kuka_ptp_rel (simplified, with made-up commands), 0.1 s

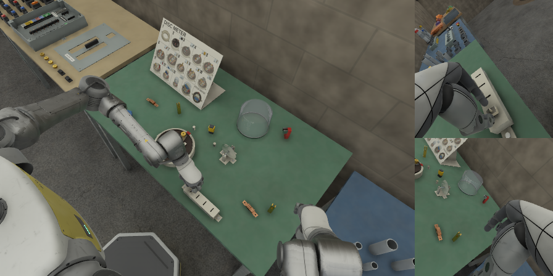R joints 32 106 -41 126 94 -37 7, 525 -439 312, 0 0 -100, 87 50 0, 54, tips 11 2 134, 16 99 135, 7 47 80, -11 43 71. L joints 57 34 -85 112 57 -43 1, 469 -61 60, 0 1 -100, 3 100 1, 7, tips 16 -34 134, 16 -67 136, 7 -47 80, -11 -44 72. Torso joints 871. Base. Camera 230 -372 1044, 39 36 -84, 68 -73 1

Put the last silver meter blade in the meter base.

R: GRIP(54.5)
L: PTP_REL {A1 -0.32, A2 -0.17, A3 -0.18, A4 -0.47, A5 -0.18, A6 0.29, A7 -0.29}
